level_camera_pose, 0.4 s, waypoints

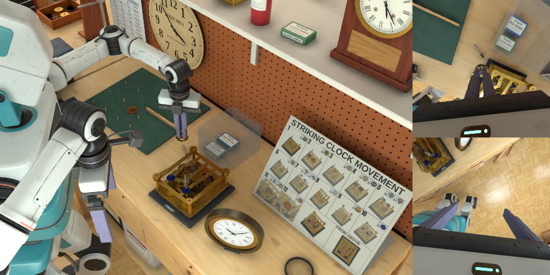R -222 788 582, 0 100 0, 10 0 -100, 128. L -97 1056 1097, 0 100 1, 98 1 -20, 8. Base. Camera 1199, -1 70 71, 100 1 0
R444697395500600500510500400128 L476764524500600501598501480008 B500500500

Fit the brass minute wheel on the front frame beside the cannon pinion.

L482764497500600500598500480000
